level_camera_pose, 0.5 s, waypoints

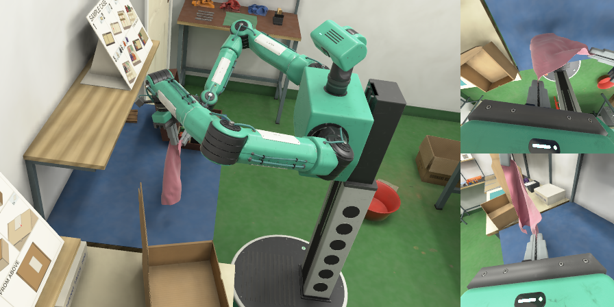R -51 1009 1359, -37 41 -83, -91 -1 41, 2. L -74 893 1204, 27 95 -13, 45 0 89, 2. Base. Camera 2007, 8 61 79, 99 -13 0
R487752590463541417409499541002 L481723551527595487545500589002 B500500500

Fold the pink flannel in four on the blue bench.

R489749592473555421405498531003 L484726549522595478569500572003
